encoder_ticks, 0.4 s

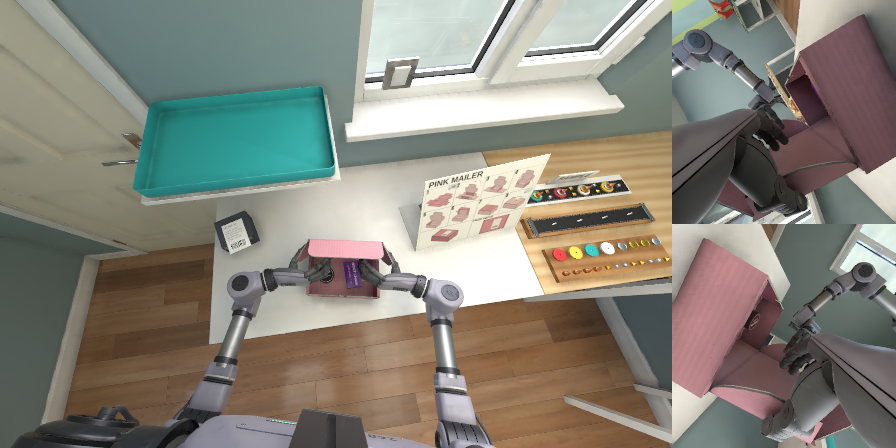R joints -14 9 87 -84 71 -11, 389 -89 938, 81 57 -16, -58 82 -3, 70, tips 15 4 125, 24 89 125, 5 89 125, -15 90 122, -37 88 109. L joints -21 7 93 -83 62 -12, 375 90 938, 89 -43 -15, 44 90 3, 69, tips 15 -5 125, 24 -89 126, 5 -89 125, -15 -90 122, -37 -88 109. Torso joints 637. Base. Head 7 69. Camera 215 7 1644, 36 4 -93, 12 -99 0
1890,2156,3043,1094,2860,1927,70,15,4,125,24,89,125,5,89,125,-15,90,122,-37,88,109,1810,2127,3108,1103,2753,1913,69,15,-5,125,24,-89,126,5,-89,125,-15,-90,122,-37,-88,109,637,0,0,2048,2127,2831

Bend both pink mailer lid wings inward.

1925,2203,3011,1136,2870,1938,63,15,3,125,24,80,125,5,80,125,-14,80,122,-35,80,110,1833,2187,3091,1156,2755,1928,65,15,-2,125,24,-82,126,5,-80,126,-14,-80,122,-35,-80,110,637,0,0,2048,2127,2831
